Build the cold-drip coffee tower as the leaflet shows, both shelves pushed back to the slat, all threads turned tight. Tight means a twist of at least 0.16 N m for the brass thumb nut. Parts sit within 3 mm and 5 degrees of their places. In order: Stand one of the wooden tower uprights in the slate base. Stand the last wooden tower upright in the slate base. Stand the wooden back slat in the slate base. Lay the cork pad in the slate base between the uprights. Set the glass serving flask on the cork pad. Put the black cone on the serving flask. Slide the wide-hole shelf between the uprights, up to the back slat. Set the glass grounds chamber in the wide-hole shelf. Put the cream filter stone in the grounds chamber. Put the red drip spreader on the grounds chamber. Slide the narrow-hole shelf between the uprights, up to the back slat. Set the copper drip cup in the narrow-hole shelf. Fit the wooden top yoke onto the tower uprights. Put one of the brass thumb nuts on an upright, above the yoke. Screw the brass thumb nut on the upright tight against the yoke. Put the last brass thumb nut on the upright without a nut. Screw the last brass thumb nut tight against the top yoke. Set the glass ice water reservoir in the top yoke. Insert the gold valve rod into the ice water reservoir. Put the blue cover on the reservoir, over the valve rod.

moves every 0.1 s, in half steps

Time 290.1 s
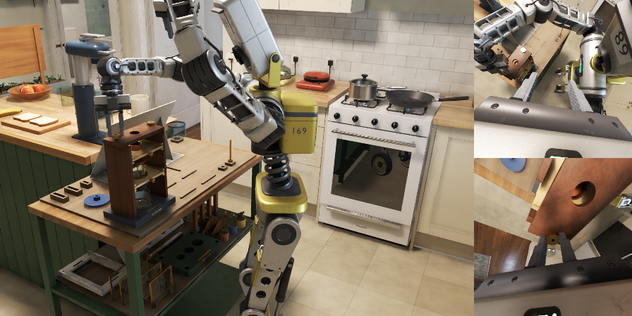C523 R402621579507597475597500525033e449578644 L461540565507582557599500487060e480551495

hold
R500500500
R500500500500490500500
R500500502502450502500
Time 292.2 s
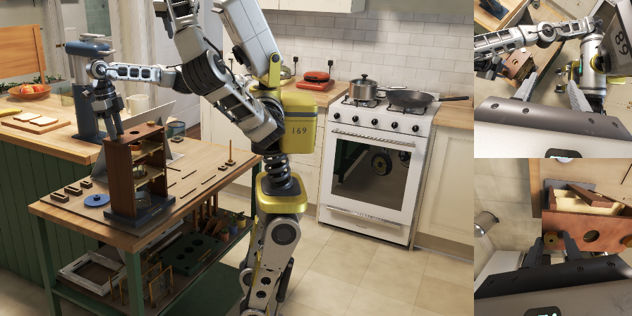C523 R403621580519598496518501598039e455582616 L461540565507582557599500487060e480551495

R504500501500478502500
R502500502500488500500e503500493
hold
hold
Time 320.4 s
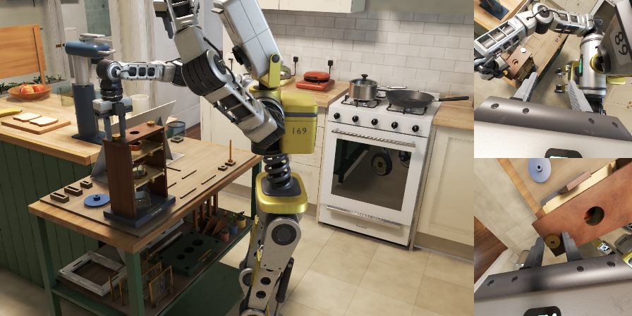C523 R402622580500600500567500574036e450580633 L461540565507582557599500487060e480551495

R500500500500384500500
R500500500500384500500
R500500498498392500482
R500500498498434500500
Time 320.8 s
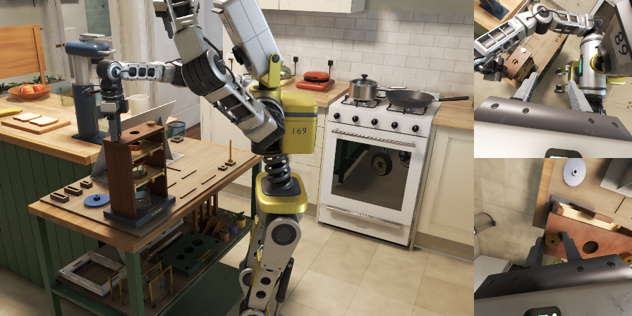C523 R402623580500600500494500600027e450581633 L461540565507582557599500487060e480551495

R500500500500480500500
hold
hold
hold
hold
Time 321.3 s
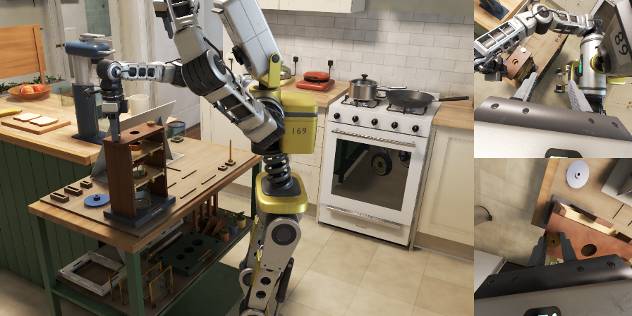C523 R402623580500600500492500600027e449581633 L461540565507582557599500487060e480551495

R500500502500532500500
R500500502500562500500
R498500500500576500500
R498500500502576500500
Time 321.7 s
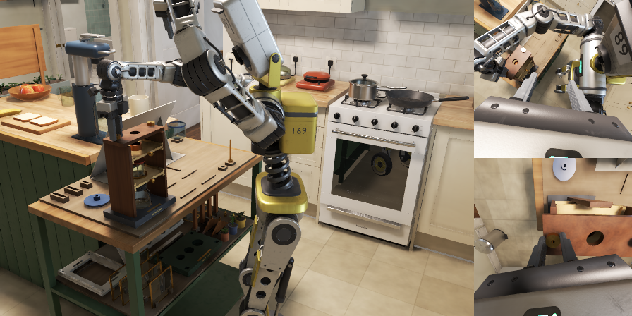C523 R402623580500600500535500594027e449580633 L461540565507582557599500487060e480551495

R500500500502576500500
R500500502500570502500
R500500502500544500500
R500500502500518500500
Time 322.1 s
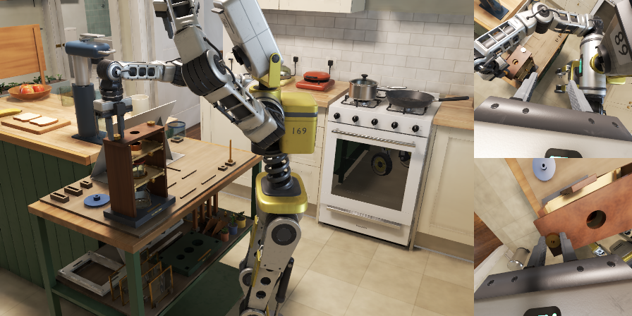C523 R402623580500600500568500573027e450580633 L461540565507582557599500487060e480551495

hold
hold
R498500500500520500500
R498500500500538500500
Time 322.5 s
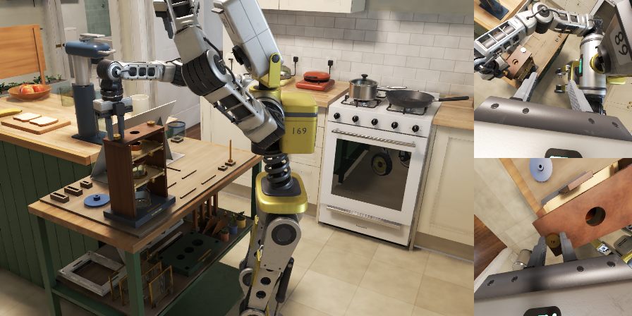C523 R402623580500600500573500568027e450580633 L461540565507582557599500487060e480551495

R500500500500530500500
hold
R500500500500502500500
hold
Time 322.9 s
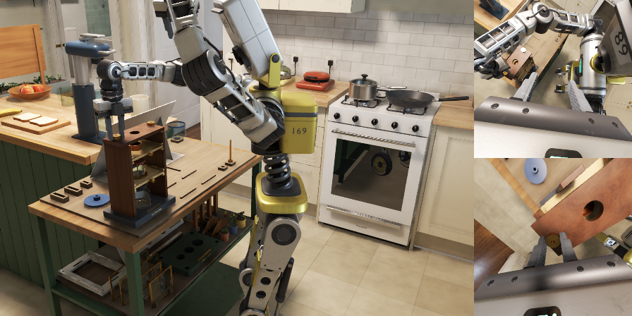C523 R402623580500600500581500558027e450580633 L461540565507582557599500487060e480551495

R500500500500504500500
R500500502500522500500
R500500502500536500500
R500500500500528500500
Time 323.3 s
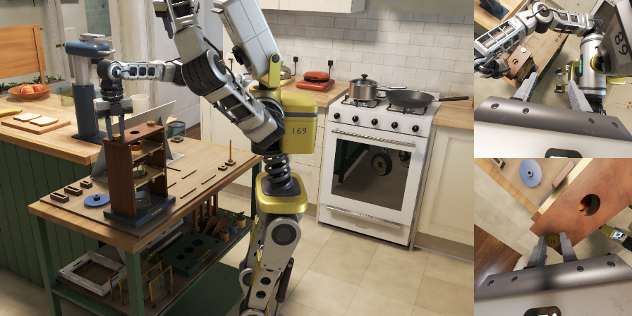C523 R402623580500600500589500546027e450580633 L461540565507582557599500487060e480551495

hold
hold
R500500500500528500500
R500500500500556500500
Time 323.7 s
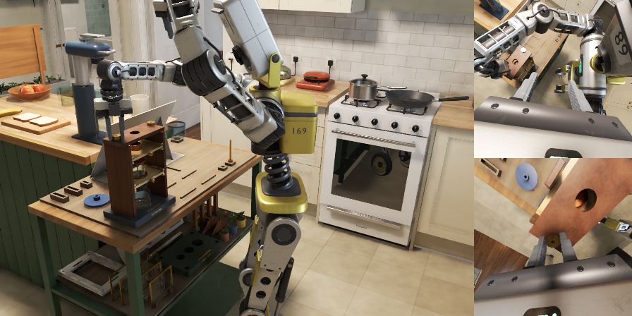C523 R402623580500600500596500529027e450580633 L461540565507582557599500487060e480551495

R500500500500566500500
R500500500500562500500
R500500500500540500500
hold
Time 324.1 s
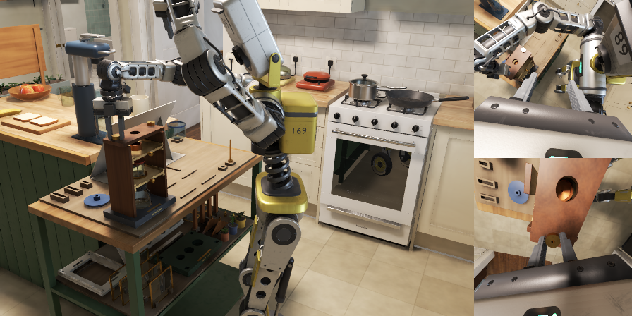C523 R402623580500600500600500493027e450579633 L461540565507582557599500487060e480551495

hold
hold
R500500502502520500500
R500500502502538500500
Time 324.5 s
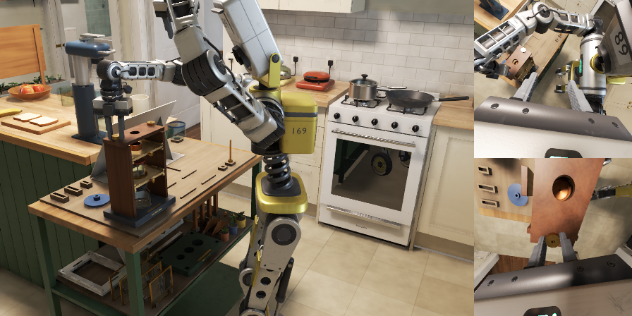C523 R402623580500600500599500484027e450579633 L461540565507582557599500487060e480551495

R500500500500530500500
R500500500500512500500
hold
hold
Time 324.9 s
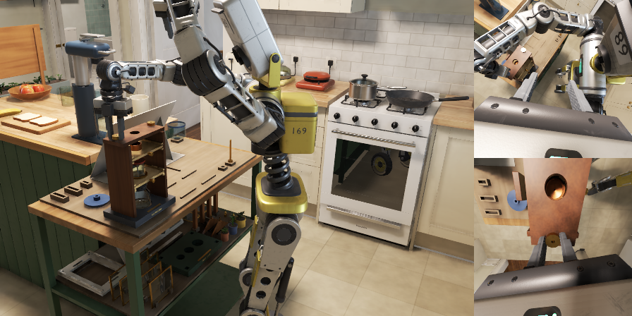C523 R402623580500600500597500474027e450579633 L461540565507582557599500487060e480551495

R500500500500522500500
R500500500500538500500
R500500500500530500500
hold
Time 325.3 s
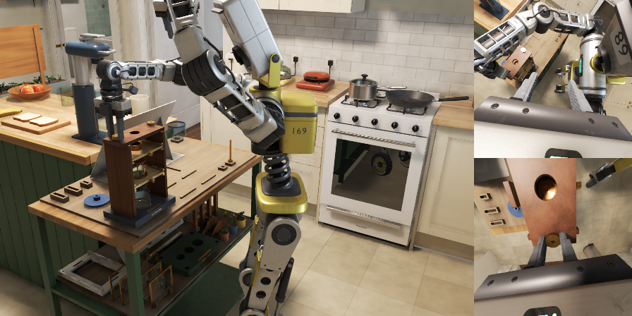C523 R402623580500600500590500457027e450579633 L461540565507582557599500487060e480551495

hold
hold
R500500500500498500510
R500500500500488500509
R500500500500452500500
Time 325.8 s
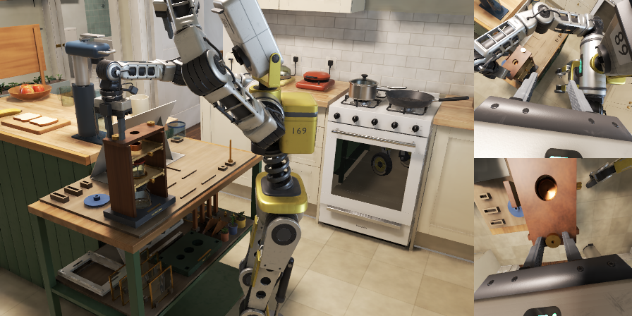C523 R402623580500600500591500460036e450579633 L461540565507582557599500487060e480551495

R500500500500412500500
R500500500500392500500
R500500502500386500500
R500500500500384500500
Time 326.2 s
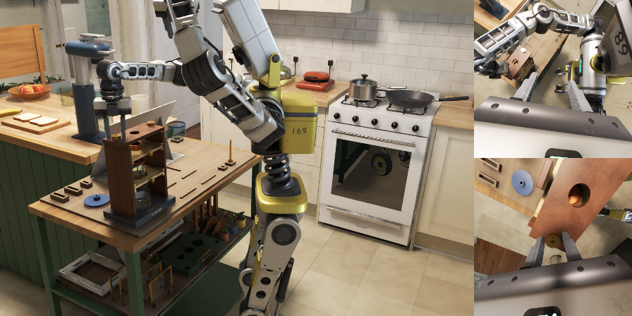C523 R402623580500600500595500530036e450580633 L461540565507582557599500487060e480551495

R500500500498384500500
R500500500500384500500
R500500500500386500500
R500502498500386500500
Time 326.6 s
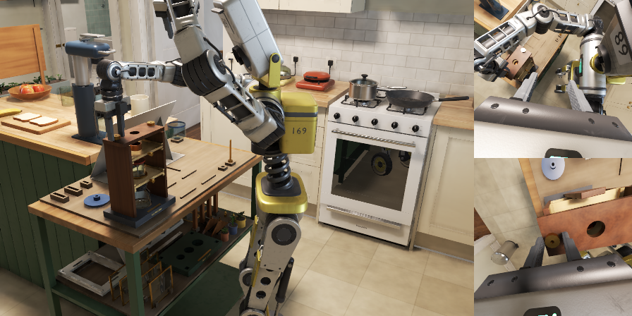C523 R402622580500600500550500587036e450580633 L461540565507582557599500487060e480551495

R500502500500392500482
R500500500500434500500
hold
hold
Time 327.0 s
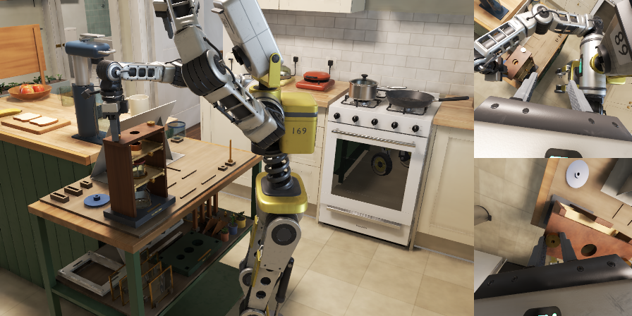C523 R402623580500600500492500600027e450581633 L461540565507582557599500487060e480551495

hold
hold
hold
R498498500500532500500
R498498500500564500500
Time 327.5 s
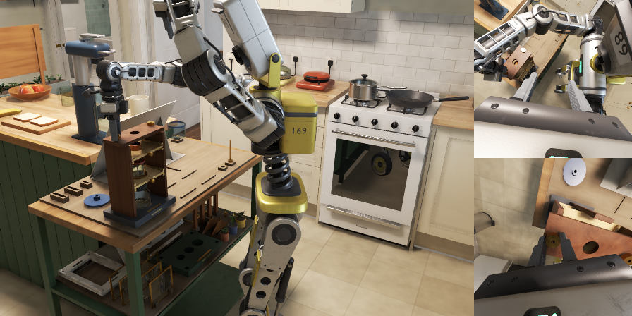C523 R402623580501600500508500600027e450581633 L461540565507582557599500487060e480551495

R500498502500576500500
R500498502500576502500
R500498500500576500500
R500498500500570500500
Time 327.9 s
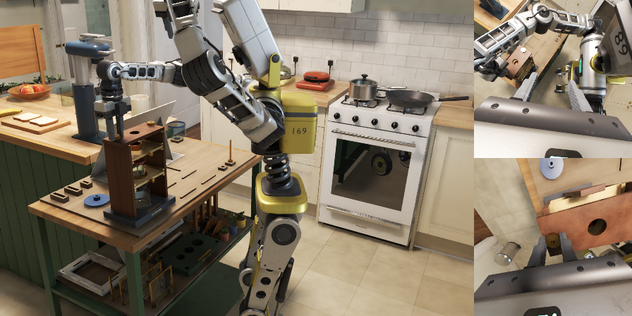C523 R402623580500600500559500581027e450580633 L461540565507582557599500487060e480551495

R500498500500544500500
R500498502500518500500
hold
hold
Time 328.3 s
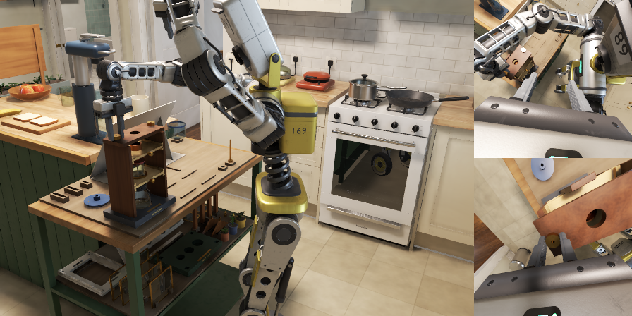C523 R402623580500600500570500572027e450580633 L461540565507582557599500487060e480551495

R500498500500520500500
R500498500500538500500
R500498500500530500500
hold
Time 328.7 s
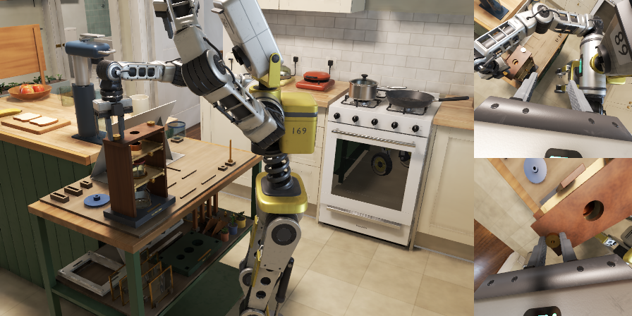C523 R402623580500600499582500558026e450580633 L461540565507582557599500487060e480551495

hold
R500498502
hold
R500498502500512500500
R500498502500532500500
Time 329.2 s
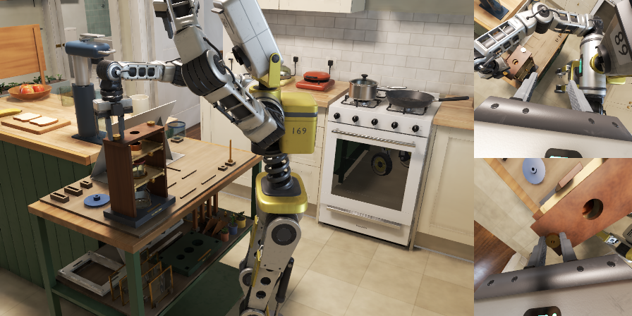C523 R402623580500600499585500552026e450580633 L461540565507582557599500487060e480551495

R500498500500536500500
R500498500
R500498500502506500490
hold
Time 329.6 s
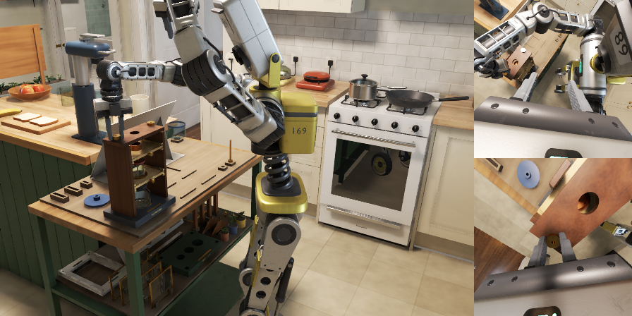C523 R402623580500600500591500541025e450580633 L461540565507582557599500487060e480551495

R500498500500500500500
hold
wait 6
R500496500500520500500
R500496500500538500500
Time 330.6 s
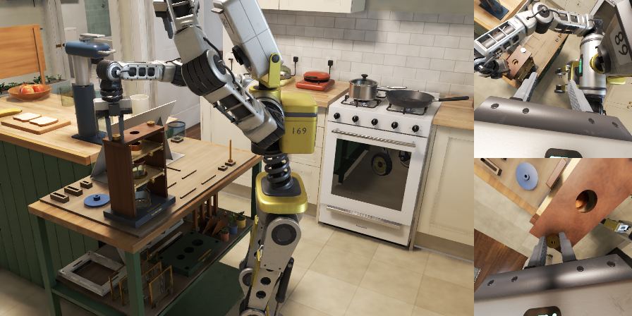C523 R402623580500600500593500536025e450580633 L461540565507582557599500487060e480551495

R500496500500530500500
R500496500500512500500
hold
hold
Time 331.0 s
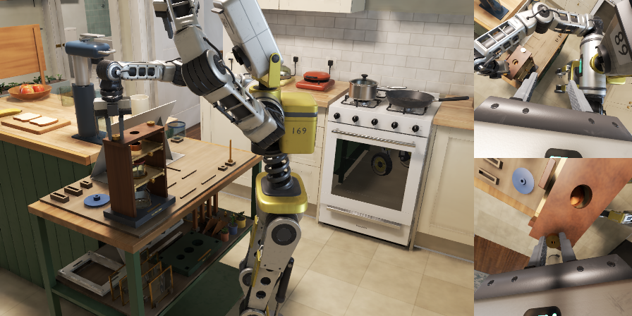C523 R402623580500600500597500523025e450580633 L461540565507582557599500487060e480551495

R500496500500522500500
R502496500500540500500
R502496500500530500500
hold
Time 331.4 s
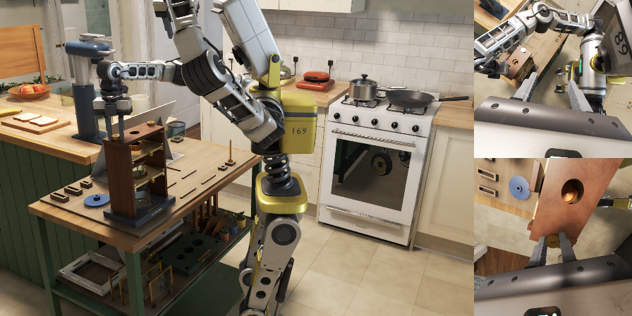C523 R402623580500600500600500504025e450579633 L461540565507582557599500487060e480551495

R500496500500502500500
hold
R500496500500500500511
R500496500500496500500
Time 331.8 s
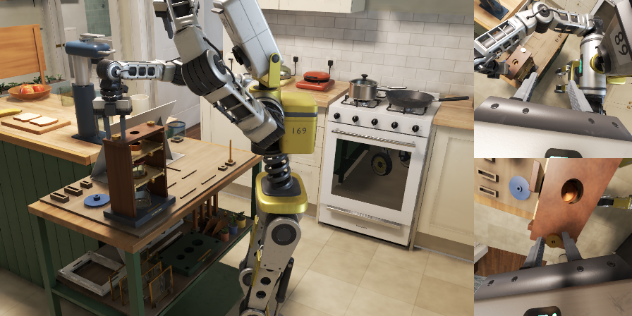C523 R402623580500600500600500504037e450579633 L461540565507582557599500487060e480551495

R502500500500488500500
R502502500500454500500
R500502500500416500500
R500500500502396500500
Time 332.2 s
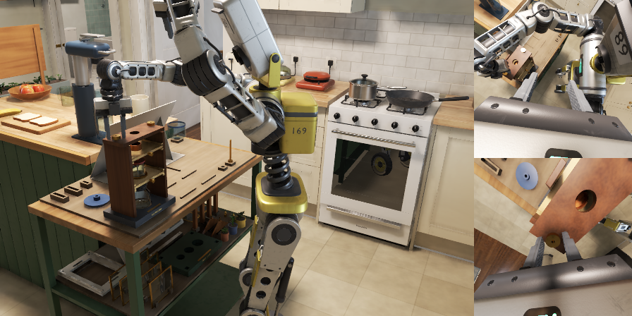C523 R402622580500600499589500545036e450579633 L461540565507582557599500487060e480551495

R500500500502390500500
R500500500500388500500
R500502500500388500500
R500500500500388500500
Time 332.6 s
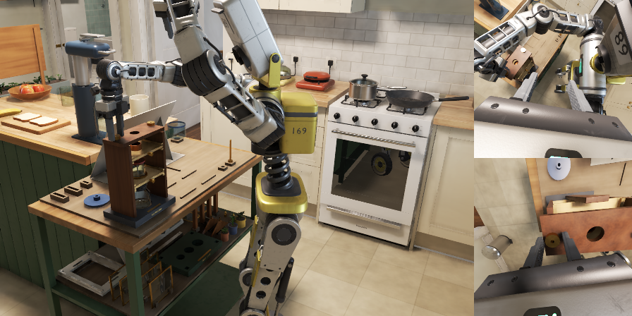C523 R402622580500600500529500596036e450580633 L461540565507582557599500487060e480551495

R502500498500396500482
R500500500500436500500
R500500500500480500500
hold
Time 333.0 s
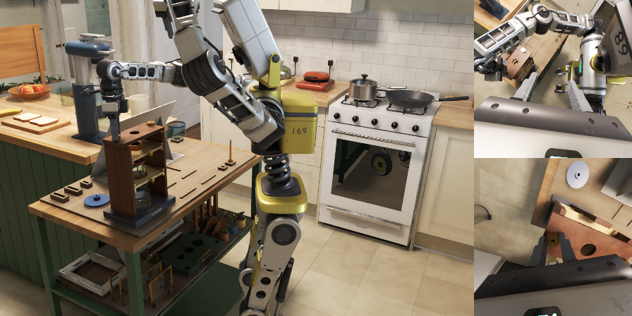C523 R402622580500600500491500600025e450581633 L461540565507582557599500487060e480551495

R500500500500502500491
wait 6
R500502502
hold
hold
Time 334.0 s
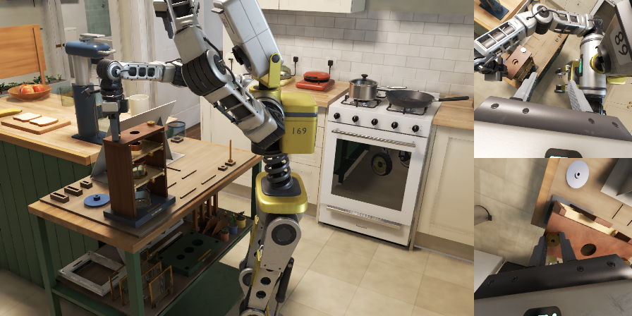C523 R402622580500600500492500600025e450581633 L461540565507582557599500487060e480551495

hold
R500502500500532500500
R500502500500562500500
R500502500500576500500
